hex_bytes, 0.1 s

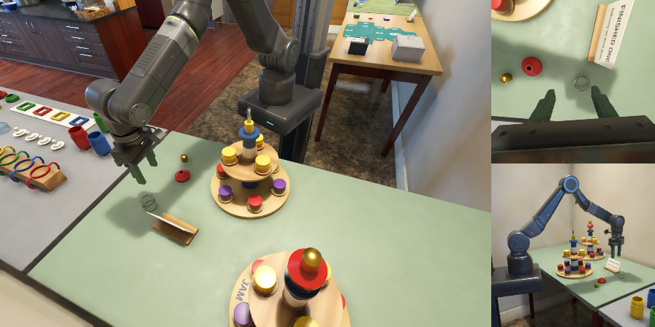R -288 472 437, 0 100 1, -20 1 -98, 57. Base. Camera 626, -2 72 70, 100 3 0

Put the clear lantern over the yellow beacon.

79F84C8DC7FB8048847A5800800800
